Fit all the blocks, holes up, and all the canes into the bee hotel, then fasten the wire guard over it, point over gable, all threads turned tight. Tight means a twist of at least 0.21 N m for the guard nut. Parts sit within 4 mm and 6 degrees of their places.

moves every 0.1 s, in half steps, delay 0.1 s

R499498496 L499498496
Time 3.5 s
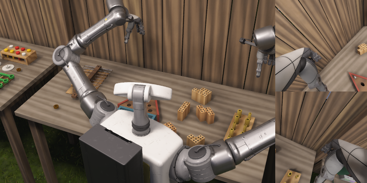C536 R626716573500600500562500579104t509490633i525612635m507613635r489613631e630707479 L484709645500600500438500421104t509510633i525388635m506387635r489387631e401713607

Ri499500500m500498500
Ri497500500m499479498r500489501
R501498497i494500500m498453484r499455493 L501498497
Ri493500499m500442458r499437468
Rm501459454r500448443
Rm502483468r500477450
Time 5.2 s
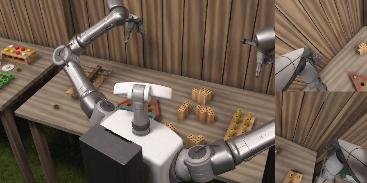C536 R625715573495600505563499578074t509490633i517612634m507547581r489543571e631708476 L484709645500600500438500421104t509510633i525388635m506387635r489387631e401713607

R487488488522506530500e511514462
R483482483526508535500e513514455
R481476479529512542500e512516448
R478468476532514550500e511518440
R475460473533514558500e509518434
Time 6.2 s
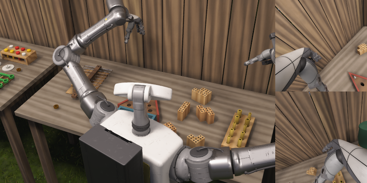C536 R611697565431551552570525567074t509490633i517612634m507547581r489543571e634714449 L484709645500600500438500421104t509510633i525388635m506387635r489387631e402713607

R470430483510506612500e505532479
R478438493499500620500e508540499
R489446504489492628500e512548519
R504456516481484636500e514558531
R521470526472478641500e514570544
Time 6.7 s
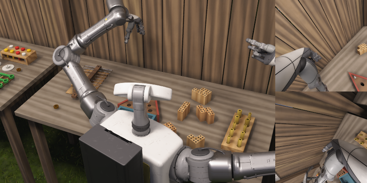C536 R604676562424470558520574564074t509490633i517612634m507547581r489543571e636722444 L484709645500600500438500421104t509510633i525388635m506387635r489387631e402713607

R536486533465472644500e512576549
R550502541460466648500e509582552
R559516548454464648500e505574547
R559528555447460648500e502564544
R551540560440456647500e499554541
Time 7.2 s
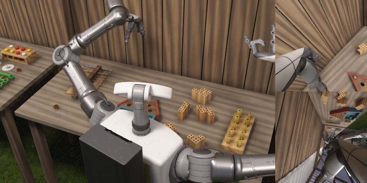C536 R617672572485428568416546530074t509490633i517612634m507547581r489543571e638738454 L485709645500600500438500421104t509510633i525388635m506387635r489387631e401713607

R534550566433452645500e498532535
R511560569427450641500e498514529
R485572568421450637500e498502524
R461578560416450634500e500490522
R438588551410452630500
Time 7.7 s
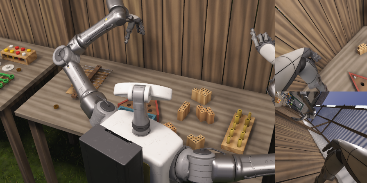C536 R625689591509490599426433500074t509490633i517612634m507547581r489543571e638744461 L484709645500600500438500421104t509510633i525388635m506387635r489387631e402713607

R421598539404454624500
R410606523400462615500
R407610503399472596500e498478511
R410616483403478565500e499486513 Le509506507
R423606461414478526500e499484509 Le507506506
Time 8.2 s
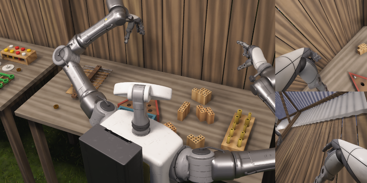C536 R603717599450549571509421561074t509490633i517612634m507547581r489543571e638738464 L484709645500600500438500421104t509510633i525388635m506387635r489387631e402713607

R446590441434474491500e499492509
R469574430457468465500e499498509
R488558423473460450500e500502506 Le502496499
R502546420484452446500e499506509
R510532419491444448500e499504509
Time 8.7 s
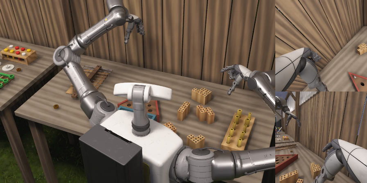C536 R591742583445580524487464593074t509490633i517612634m507547581r489543571e638737464 L484709645500600500438500421104t509510633i525388635m506387635r489387631e402714607

R516526419497442452500e500510511
R518516423501440457500e500508511
R520514424501440463500e498508507
R522506429501442470500e499502509
R522504434503444473500e500506511
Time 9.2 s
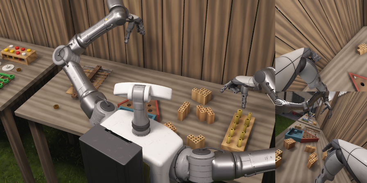C536 R595750561476597501434483573074t509490633i517612634m507547581r489543571e638738464 L484708645500600500438500421104t509510633i525388635m506387635r489387631e401713607

R522500440505448479500e501508508
R521498447504452483500
R521496454503456486500
R519496461504462488500
R516496468505468490500
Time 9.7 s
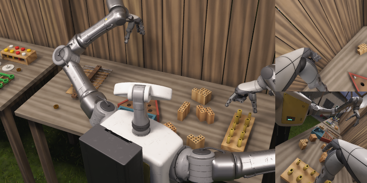C536 R601751546494600498407495536074t509490633i517612634m507547581r489543571e638739464 L484709645500600500438500421104t509510633i525388635m506387635r489387631e401713607

R512496476504474494500
R510496481502480495500e502508510
R506498487501486497500
R503498492
hold
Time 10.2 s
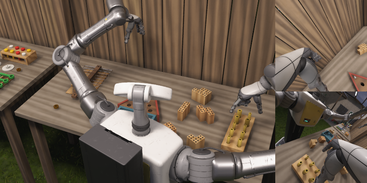C536 R605750540500600500401500514074t509490633i517612634m507547581r489543571e638740464 L484709645500600500438500421104t509510633i525388635m506387635r489387631e401713607

hold
hold
hold
hold
R499498496
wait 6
Re500482496
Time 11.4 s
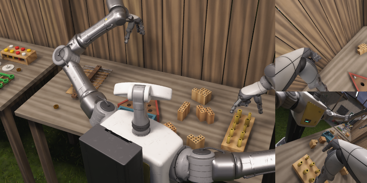C536 R605750540500600500401500514074t509490633i517612634m507547581r489543571e638740464 L484709645500600500438500421104t509510633i525388635m506387635r489387631e401713607

Re501458485
Re499446481
Re497446482
Re497460486
hold
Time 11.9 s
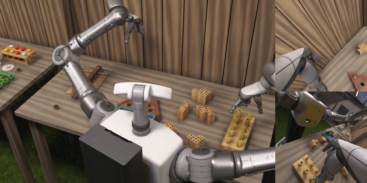C536 R605750540500600500401500514074t509490633i517612634m507547581r489543571e637730460 L484709645500600500438500421104t509510633i525388635m506387635r489387631e401713607

hold
hold
hold
hold
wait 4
R499514498t501504501i500492502
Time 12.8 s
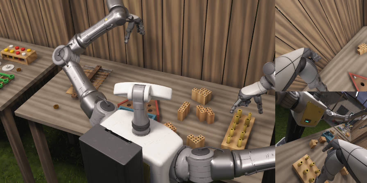C536 R605750540500600500401500514074t509490633i517612634m507547581r489543571e637727459 L484709645500600500438500421104t509510633i525388635m506387635r489387631e401713606

R499534496t501508501i499489502
R499560496t502510500i500487501
R501578497499500498500t502510500i500489500
R501582497t502510500i500490500
R499572496t502510500i500490500
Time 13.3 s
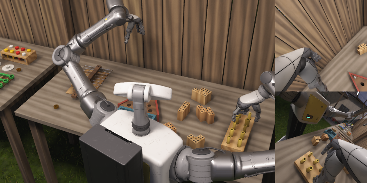C536 R605766540500600499401501514051t511504634i516594636m507547581r489543571e638735457 L484709645500600500438500421104t509510633i525388635m506387635r489387631e401713607

R499552496t502511500i500490500e502522495
R499534496t502511500i500489500e501512497 Le506504504
R499514498t502510500i500489500
R499504498t502509500i500493500
Rt501508500i500495500
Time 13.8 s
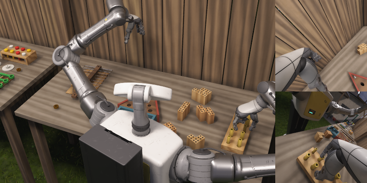C536 R605774540500600500401500514027t514520634i517578636m507547580r489543571e638738455 L484709645500600500438500421104t509510633i525388635m506387635r489387631e401713607

Rt501507500i500496499
Rt500504499i501489498m500500499r500500499
Rt500498500i500498500m500501500r500501500
Rt500500501r500500501
R499506496t500505499i500497499r500499500
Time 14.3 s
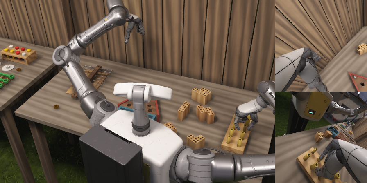C536 R605774540501600500401501514019t514525634i517572635m507547580r489544571e638738455 L484709645500600500438500421104t509510633i525388635m506387635r489387631e401713607

R499516492t502518496i502483495m500500497r500500497
R501524491t500501500i499498500m500499500r500500499
R500526494t500499502i499502502r500500501
R499524498t499497502i498504503m500500502r500500502
R499520498t501503501i500498501
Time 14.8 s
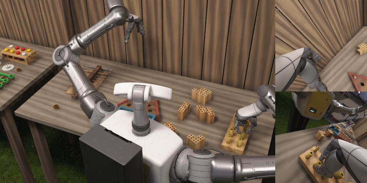C536 R605779539500600500401501514011t515530634i517568635m507547580r489543571e638740454 L484709645500600500438500421104t509510633i525388635m506387635r489387631e401713607

R499512498t501506500i500495500
R499504498t501506500i501494500
Rt500503500i500496500
Rt501513496i502486495m500500498r500500498
Rt503526489i505475488m500500496r500500497
R499500498501500502500t504535484i507467483r500500497
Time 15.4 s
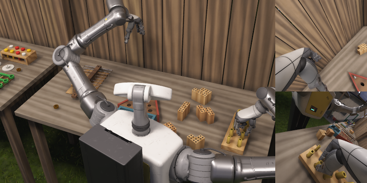C536 R605781539501600500401501514005t516535635i517564636m507547580r489543571e638742454 L484709645500600500438500421104t509510633i525388635m506387635r489387631e401713607

Rt504534484m500500497r500500497
Rt504534485m500500497r500500497
Rt504533485m500500497r500500497
R499482498t504533485i507467483m500500497r500501497
R499458498t504533485m500500497r500501497
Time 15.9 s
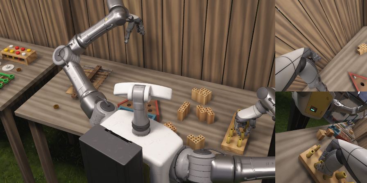C536 R605782539500600500401500514002t516537634i517563635m507548574r489544565e638742454 L484709645500600500438500421104t509510633i525388635m506387635r489387631e401713607

R494430502t504533485m500500497r500501497
R484406508t504533485m500500497r500501497e499456526
R464408524t504533485m500500497
R440428544t504533485m500500497r500501498
R420456560t504533485m500501498r500501499
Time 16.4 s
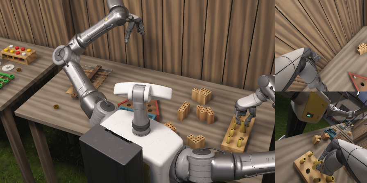C536 R601764541500600500401500514003t516537634i517563635m507548570r489545561e638734458 L484708645500600500438500421104t509510633i525388635m506387635r489387631e401713607

R412474568t504533485
R407488570t504533485m500501499e484498592
R407498570t504533485e478496594
R406502568t504533485e473502594
R408502567t504533485e468500591
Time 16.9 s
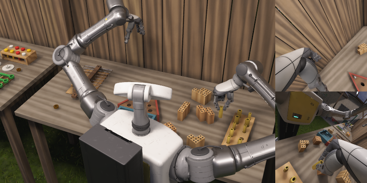C536 R579758559500600499401500514003t516537634i517563635m507549568r489546560e634731481 L484709645500600500438500421104t509510633i525388635m506387635r489387631e401713607

R409504569t504533485e462498591
R409504569t504533485
R407504570503500503500t504533485
R407502570t504533485
R409504569t504533485
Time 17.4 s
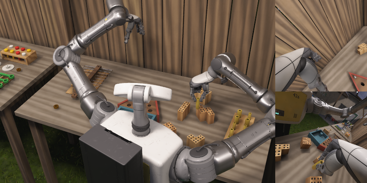C536 R555758577500600499401500514003t516537634i517563635m507549568r489546560e624730505 L484709646500600500438500421104t509510633i525388635m506387635r489387631e402714607

R410502568t504533485e435490582
R409502569t504533485
R409504569t504533485
R409506569t504533485
R409502571t504533485
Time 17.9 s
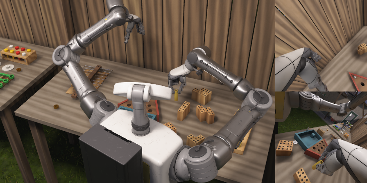C536 R531759596499600499401499514003t516537634i517563635m507549568r489546560e606729527 L484709645500600500438500421104t509510633i525388635m506387635r489387631e401713607

R409504569t504533485e406494563
R409504569t504533485e400488557
R413512565t504533485
R419524563t504533485
R439534547t504533485
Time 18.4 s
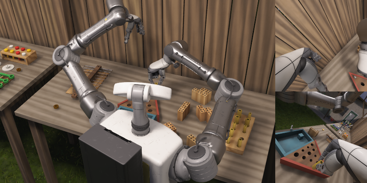C536 R507761614499600499401499514003t516537634i517563635m507549568r489546560e581726543 L484709645500600500438500421104t509510633i525388635m506387635r489387631e402713607

R467536525t504533485
R490528508t504533485
Rt503533485
R501500497503500501500t503533485
Rt503533485
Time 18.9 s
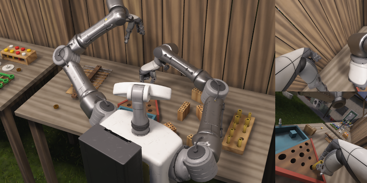C536 R498768621499600500401499514003t516537634i517563635m507549568r489546560e570730547 L484709645500600500438500421104t509510633i525388635m506387635r489387631e402713607

Rt503533485
R500502494t503533485
R499508487t503533485
R499514487502500499500t503533485
R499518492t503533485
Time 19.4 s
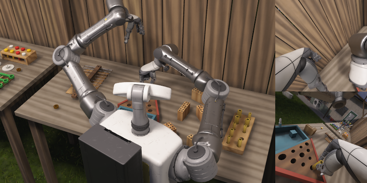C536 R498769620499600500401499514003t516537634i517563635m507549568r489546560e571731547 L484709646500600500438500421104t509510633i525388635m506387635r489387631e402713607

R499514496t503533485
Rt503533485
Rt503533485
Rt503533485
Rt503533485
Rt503533485
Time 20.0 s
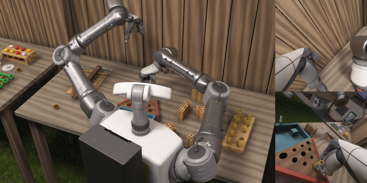C536 R498772620499600501401499514003t516537634i517563635m507549568r489546560e572733547 L484709645500600500438500421104t509510633i525388635m506387635r489387631e402713607

Rt503533485
R500496496t503533485
Rt503533485
Rt503533485
Rt503533485
Rt503533485
R500504496t503533485
R500524496t503533485e498508501
R501542497t502524491i505476490
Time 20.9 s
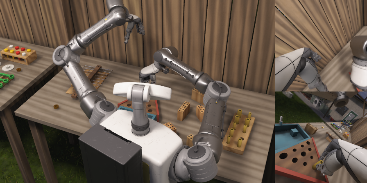C536 R498773620499600501401499514003t516537634i517563635m507549568r489546560e573733547 L484709645500600500438500421104t509510633i525388635m506387635r489387631e402713607

R501544497t500507498i501493498
R501532497t500499500i500501500
R500516496
hold
Rt500500499i500500499
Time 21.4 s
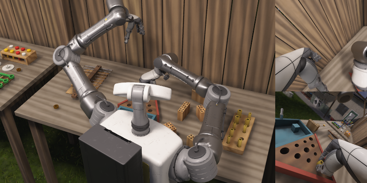C536 R498781620499600501401499514006t516535634i517565636m507549568r489546560e573737547 L484709646500600500438500421104t509510633i525388635m506387635r489387631e402713607

R501494497t500497500i500503500
R501472497t499494500i499507500m500500502r500499504
R504450494500502500500t499497500i499504500m500501504r500498505
R518440485500506500500t499496500i499505500m500498507r500499506
R538444475500510500500t499495500i500506500m500496506r500499506
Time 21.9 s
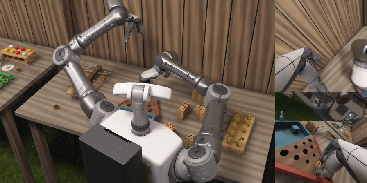C536 R498776620499600501401499514014t515530634i516570635m507549570r489545564e573735547 L484709646500600500438500421104t509510633i525388635m506387635r489387631e402713607

R568462459500518500500t498492500i500509500m499498506r500499505e580478463
R591482446498526501500m499500505r500499504e605486445
R603494438498528501500
R603498438498528501500
R601498438497528499500m500500501
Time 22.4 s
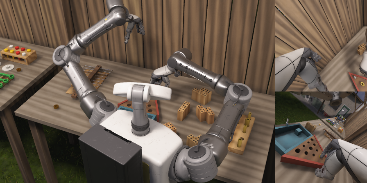C536 R516768609499600501405499531025t514522634i516580635m506547579r489543571e595730535 L484709645500600500438500421104t509510633i525388635m506387635r489387631e402713607

R599500439497528499500m500500501
R594512443497526499500e575500422
R583524449498522501500
R554534467498514501500
R526532484499508498500
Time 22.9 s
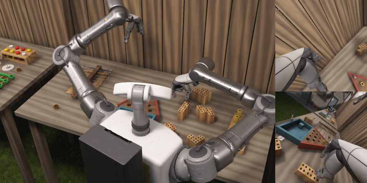C536 R541771595499600501415499553026t514522634i516581635m506547580r489543571e617730515 L484709645500600500438500421104t509510633i525388635m506387635r489387631e402713607

R507518495
hold
hold
R500498496
R500502496
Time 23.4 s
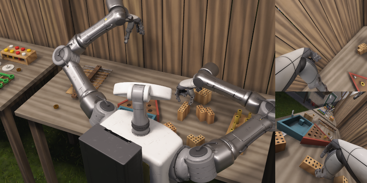C536 R544775593500600500417500556026t514522634i516581635m506547580r489543571e620733512 L484709646500600500438500421104t509510633i525388635m506387635r489387631e401713607

R500512494
R499520492t500502500i500498500
R500524494t501505500i500495500
R500524496501500502500i500495500
R500522496t501504500i500495500
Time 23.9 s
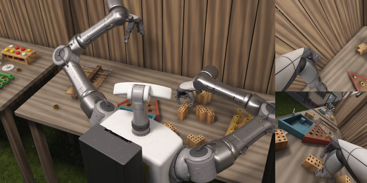C536 R544779592500600500417500556023t514523634i516579635m506547580r489543571e620735511 L484709645500600500438500421104t509510633i525388635m506387635r489387631e402713607

R501518497t501503500i500495500
Rt501503500i500495500
Rt501503500i500495500
R499498496t501503500i500494500
Rt500501500i500499499
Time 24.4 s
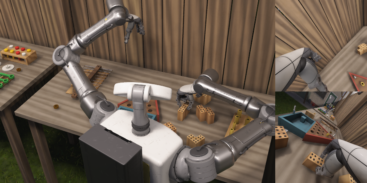C536 R544783592500600500417499556014t515529634i516572636m506547580r489543571e621738511 L484709645500600500438500421104t509510633i525388635m506387635r489387631e402713607

Rt501512497i502486496m500500499r500500499
Rt502526491i504475490m500500497r500500497
Rt504534487i506467486
Rt503533487m500500496r500500497
R499494496t503533487m500500497r500500497
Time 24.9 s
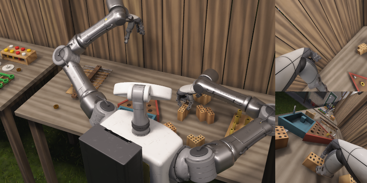C536 R544783592500600500417499556011t515531634i516569635m507547577r489543568e621738511 L484709645500600500438500421104t509510633i525388635m506387635r489387631e402713607

R496476495t503533487i506468486m500500497r500500497
R486456492500498500500t503533487m500500497r500500497
R463438482500496500500t503533487m500500497r500501497
R437434470500496500500t503533487m500500497r500501497e482452520
R419444462500494500500t503533487m500500497r500501497
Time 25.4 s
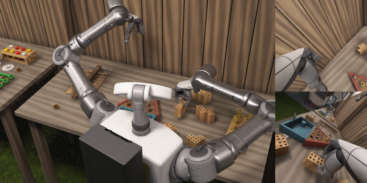C536 R539774590500600500416499554011t515531634i517569635m507547572r489544563e620733512 L484709645500600500438500421104t509510633i525388635m506387635r489387631e402713607

R410458459500494500500t503533487m500500497r500501498
R406468456500494500500t503533487m500501498
R404474455500494500500t503533487m500501498r500502499
R404478455501494502500t503533487m500502499
R406484456499494503500t503533487m500501499
